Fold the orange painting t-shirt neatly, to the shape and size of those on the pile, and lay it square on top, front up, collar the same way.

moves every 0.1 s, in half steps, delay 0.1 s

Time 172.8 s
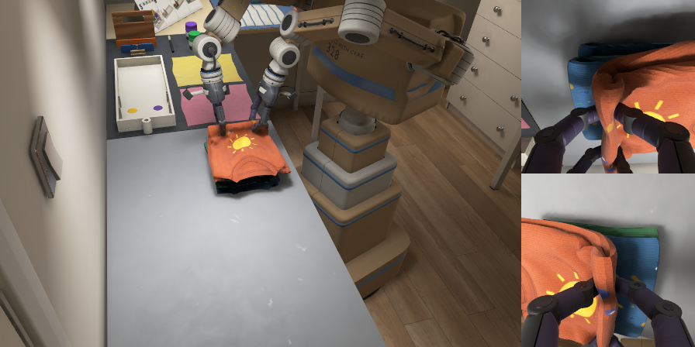C541 R483682508517596478475526593003t500490644i500509644e499599576 L506682515468594488530498404002t500511644i500492644e566591492

R500510514506498503500 L500510511e490524495
R501508513506498503500 L501508513e492522497
R501508510i500464475 L500508511501500501500e492520500
R501508510504500502500 L500508508e494516500
R500506508 L501506507
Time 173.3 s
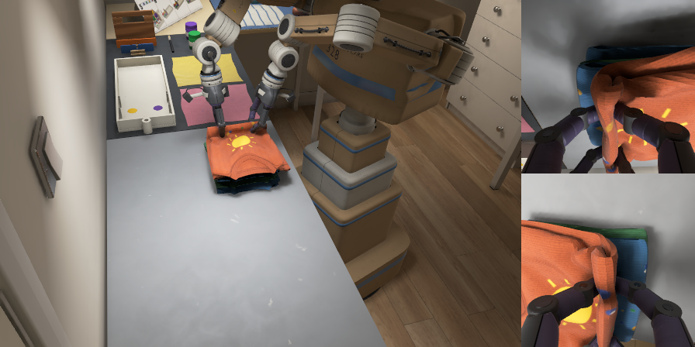C541 R482685511516597482474522594003t500490644i500509644e499600575 L505685518467594490529499404002t500511643i500492644e564596491

hold
hold
R503498503
hold
hold
L501498501
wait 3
Le497512491
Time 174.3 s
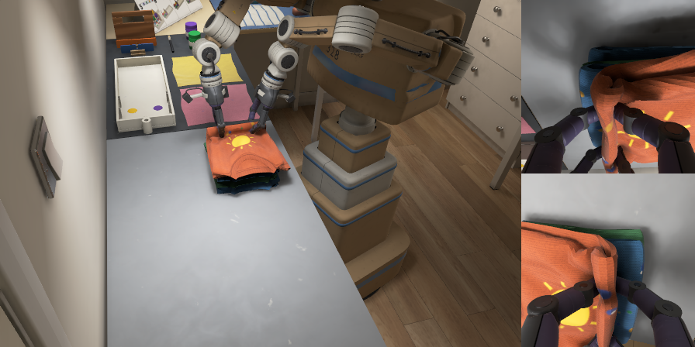C541 R482685512516597483474521594003t500490644i500509645e499601575 L505686518467594490529499404002t500511643i500492644e564597492

Le495522489
Le495526486
R503496506 L501496504
R501492510 L500492508
R500492511 L501492510503500500500
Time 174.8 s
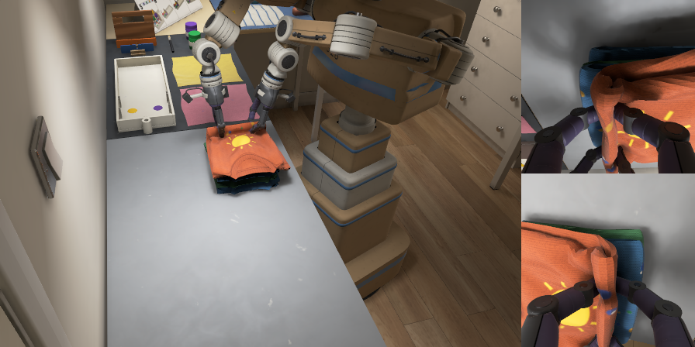C541 R482685512516597483474521594003t500490644i500509645e498600575 L505685518467594490529500404002t500511643i500492644e563600490

R501492510496500498500i500464476 L500492508504502502500
R503492509t500518491i500473484 L500492506t500483491i500526485
R501492507496500498500t500502498i500493496 L500492506t500498499i500505497
R501492507496500498500t500490502i500510502 L501492507503500500500t500510502i500489502
R500492511496500498500t500490502i500511502 L501492507504500502500t500511503i500487503
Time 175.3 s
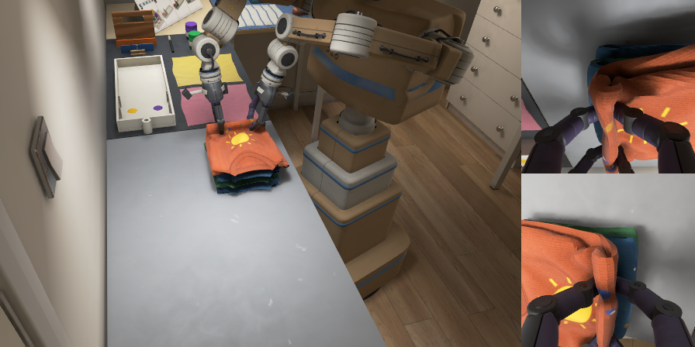C541 R482684514516597480474524594004t500489644i500510645e496599579 L504684520466594492528501404003t500511644i500491644e563600490

R498490513496500498500t500485502i500518502 L500490508504502502500t500516502i500482502
R500490514496500498500t500493501i500510501 L501490510504502502500t500508501i500490501
R500488514t500493500i500508500 L500490511507502502500t500506500i500492500
R500490514t500495500i500505500 L500490511508502503500t500504500i500495500
R500490514i500504500 L500488511508504503500
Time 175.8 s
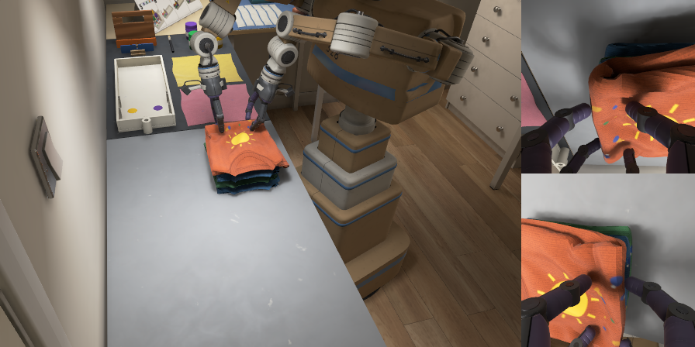C541 R481682517517596477475527593035t500474646i500526647e493597584 L504682523465594496527506404036t500527646i500474647e563599489

R500488514t500496500i500505500 L501488513508504503500t500504500i500496500
R500484514t500497500 L500484511507502502500
R500478511504500502500t500496500i500504500 L500480508506502500500t500504500i500496500
R501472507507500502500 L500474506
R504468502508500503500t500496500i500504500 L503468503501500501500t500504500i500496500
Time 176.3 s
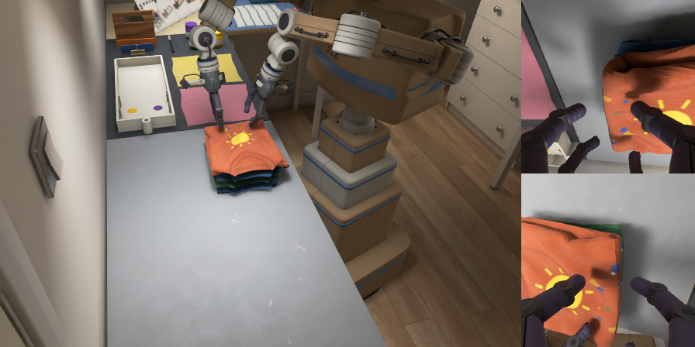C541 R480679520517596478475526593048t500467646i500532647e492594587 L503679526464593503524512404048t500533646i500468647e564599487

R506462497511498503500 L504462499
R506458495513498505500t500496500i500504500 L504456496t500504500i500496500
R506458492513498505500i500503500 L504458493
R505462490511500503500 L506462492
R504474493 L504476493
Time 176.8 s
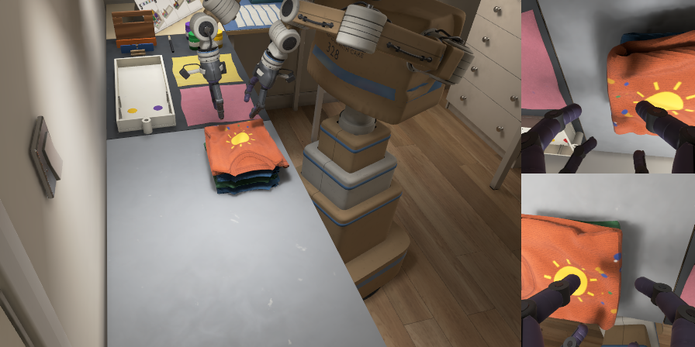C541 R480670519515598487473517595058t500462646i500537647e500589580 L503670526463593504524513404058t500538646i500463647e566594487

Li500499500
hold
hold
hold
B505507500
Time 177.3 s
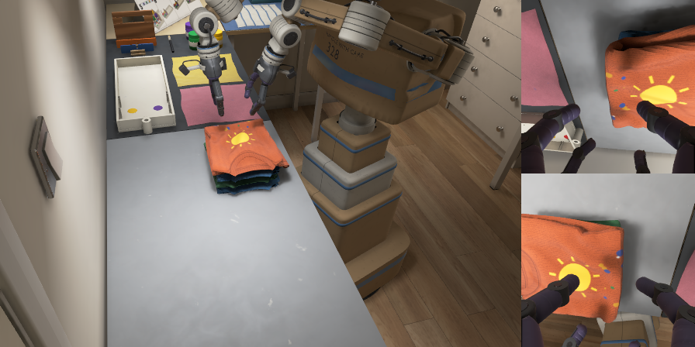C541 R480667518514598489473514595059t500462646i500537647e503589577 L503667525464593504524513404059t500538646i500462647e567592486

B514518500
B524531501
B531540502
B533544502
B533544501
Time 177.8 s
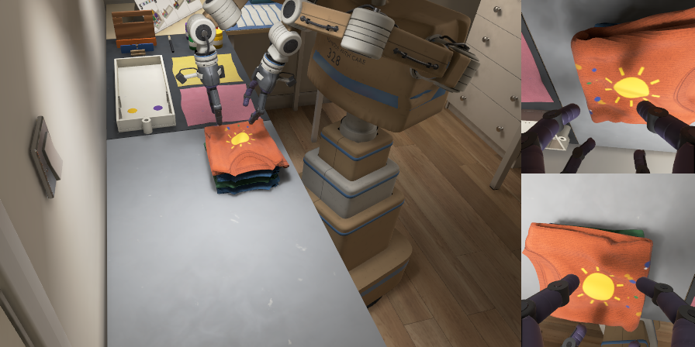C541 R480667504514598490473514595059t500462646i500537647e503590562 L503667510464593504524513404059t500538646i500462647e567593471

B530540501
B524531501
B514518501
hold
hold
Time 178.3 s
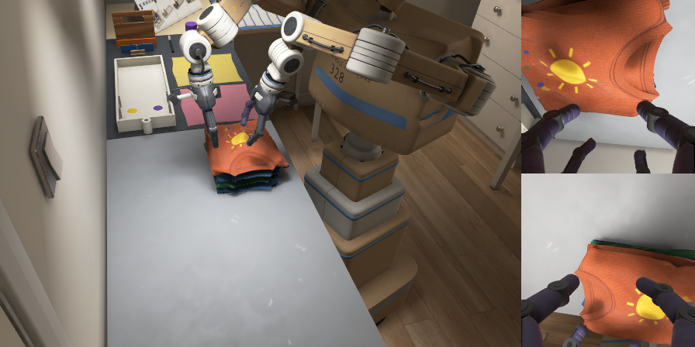C541 R479667480514599490473513595059t500462646i500537647e501589541 L502667487463593504524514404059t500538646i500462647e566592450

L501496504
hold
hold
hold
hold
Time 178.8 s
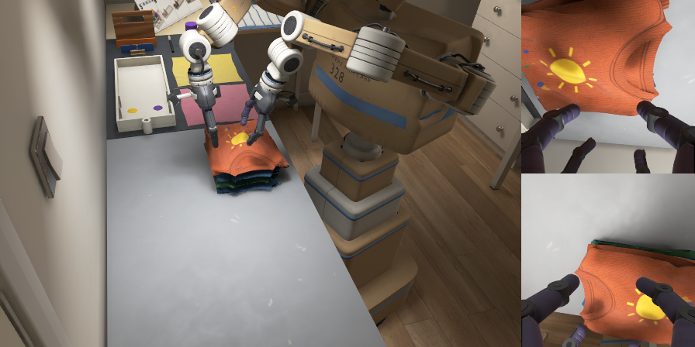C541 R479667481514598490473514595059t500462646i500537647e502589540 L502667488464593503524513404059t500538646i500462647e566592450

R501498501t500506500i500494500 L507498502t500495500i500505500
R500500500497500500500t500512500i500488500 L513500502499500499500
R499504499t500512500i500488500 L521502505t500495500i500505500
R497504500496500498500t500512500i500488500 L527504508499500496500t500495500i500505500
R494506500493502498500t500512500i500487500 L535506508497498494500t500495500i500505500
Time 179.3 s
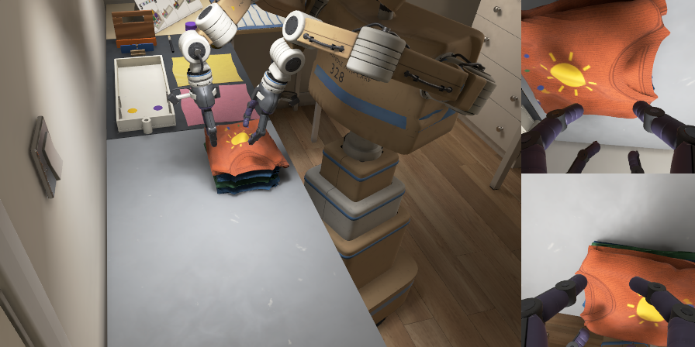C541 R479668481514598488473515595040t500472646i500528647e501589541 L504668489464593503525512404051t500534646i500467647e566592450

R492508497492502500500t500504499i500494498 L541508511496498493500t500496499i500505499e503490506
R489510497492502500500t500514495i500480492 L548510513496500493500t500487497i500519495e505482509
R490510495492502500500t500505499i500493498 L551510513496500493500t500494499i500507499e505486506
R489510497490502498500t500514495i500481493 L552510511496498493500t500502501i500497501e501494507
R489510497490500498500t500496503i500506504 L552510511497498491500e503490509
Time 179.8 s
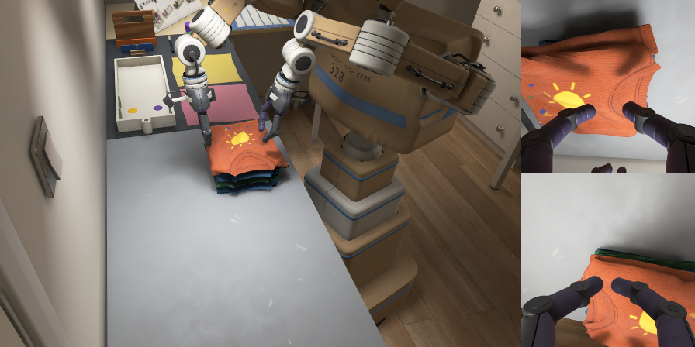C541 R476670480515597482474522594005t500488643i500509642e497592544 L515670491469595500526508404024t500522644i500481644e567589451

R489510497490500498500t500504499i500494499 L551510513497500491500t500505501e505484511
R490512495490502498500t500494503i500510504 L551510513496500490500e502488514
R490510495492502497500i500507503 L549510511495498491500
R492508497493502498500 L545510513496498493500
R493508496493502498500 L539508510497500494500
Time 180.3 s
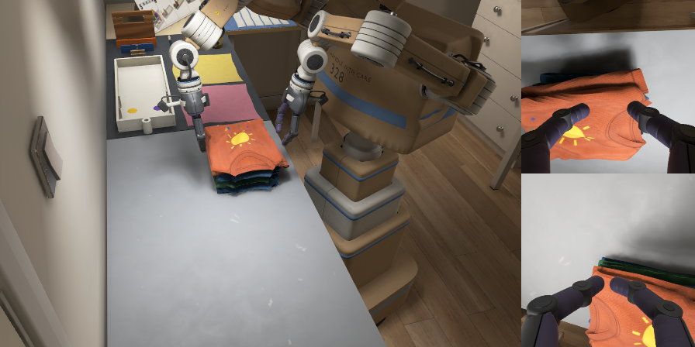C541 R472674478517595474476530592009t500487645i500512645e493595547 L527674494476597496528503404039t500528646i500473646e568586454

R494506497494502500500 L532506508499500496500
R499502499496500501500 L524504505499500496500
R500500500497500500500 L517502503
hold
L504498502
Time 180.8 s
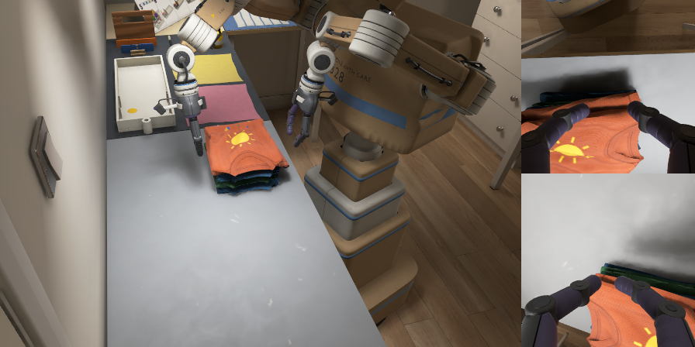C541 R471676478518594470476534591013t500485646i500515647e491597548 L534676496479598494528500404039t500528646i500473646e568587455

R503498500
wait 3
L503498497
R504496499
L503498497
hold
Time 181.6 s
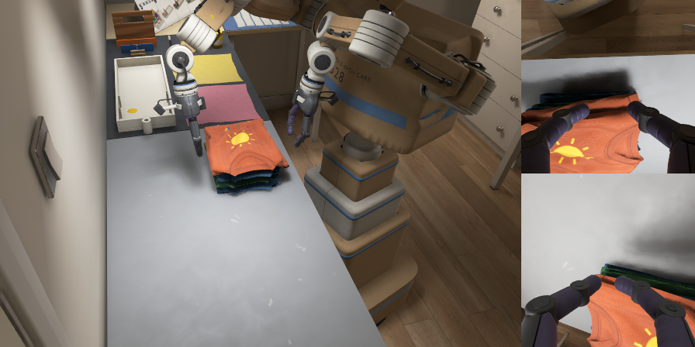C541 R470676477518594470477534591013t500485646i500515647e491597548 L535676496480598494528500404039t500528646i500473646e568587455

hold
hold
R503510500 L504512499
R504520499 L504526499
R504526499 L501532499
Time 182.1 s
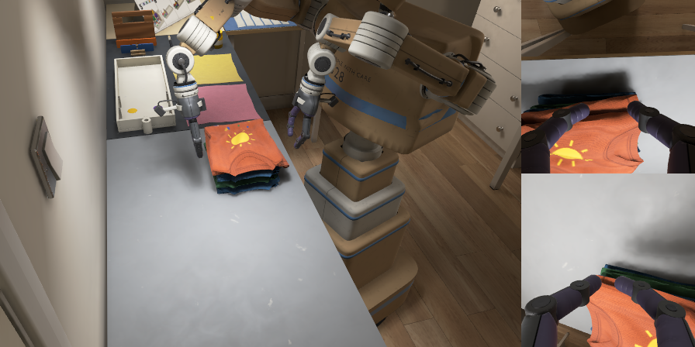C541 R471677477518594470477534591013t500485646i500515647e491598548 L535678495480598494528500404039t500528646i500473646e567587455

R507524499 L501530499
R507522499 L501528499
R506518500499500501500 L501524499
R507518499 L500524497
R507518499 L500522497
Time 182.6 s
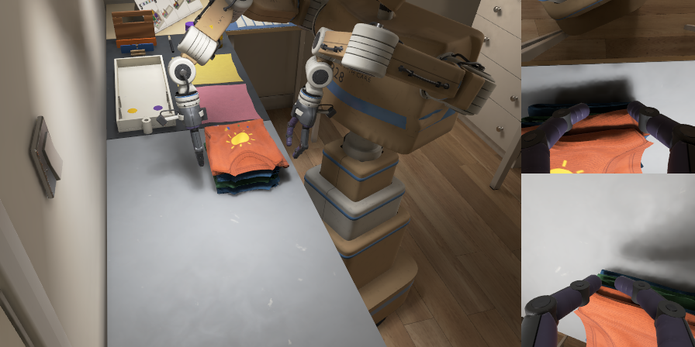C541 R471684477518594469477534591013t500485646i500515647e490602547 L534686495480598494528500404039t500528646i500473646e565593455

R508516500e499522493 L500520497
R510514502 L500516497
R511510500 L500514497
R511506500 L497508497
R510502502 L496502498
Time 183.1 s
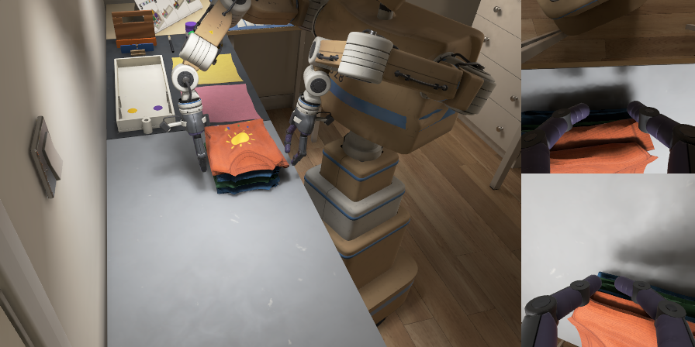C541 R473688476517594469476534591013t500485646i500515647e489605547 L534691494480598494528500404039t500528646i500473646e563597455

R511498503 L496498498
R511496503 L494498497
R511498503 L492498497
R511498503 L492498497
R511496503 L492498497
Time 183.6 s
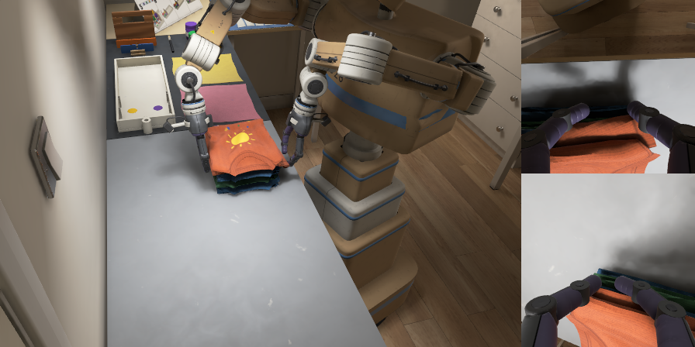C541 R475689477517594469477534591013t500485646i500515647e488605548 L531691494480598494528500404039t500528646i500473646e563597455

R511496503 L492496497
L494496497
R507498502 L496494498
R507496502 L496494498
R508496503 L494494497
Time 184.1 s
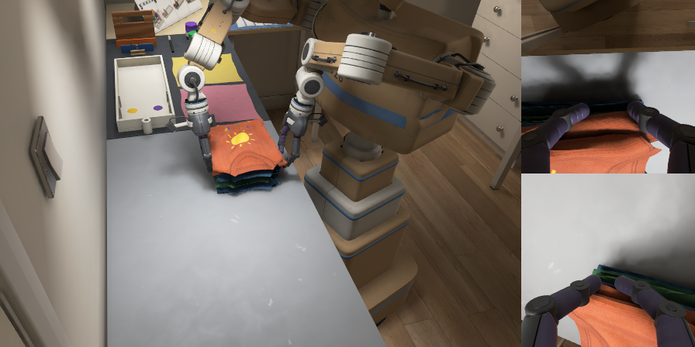C541 R476689477517594469476534591013t500485646i500515647e488604549 L529691493480598494528500404039t500528646i500473646e563597455

R508496503 L494494497
R507498502 L494494497
R507498502 L496494498
R507498502 L494494497
R507496502 L494492497
